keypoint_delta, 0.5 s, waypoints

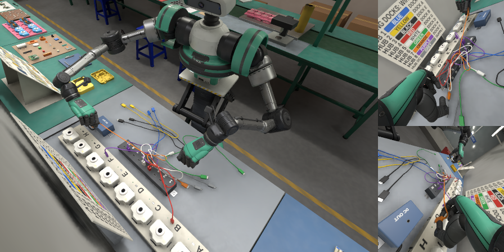R -393 701 604, 0 97 -23, 86 -12 -50, 2, tips 18 33 108, 18 56 110, 6 45 63, -11 42 56, -22 42 51. L 48 669 422, 0 100 -1, 94 0 35, 12, tips 17 -28 106, 18 -66 108, 7 -44 75, -10 -40 66, -22 -39 60. Base. Camera 796, 4 74 67, 100 -6 0

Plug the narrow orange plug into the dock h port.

R435533503504503527493506527t502523485i506476481m500499500r500500500l500500500 L500500500504499503495499500t500500500i500499500m500500500r500500500l500500500 B500500500
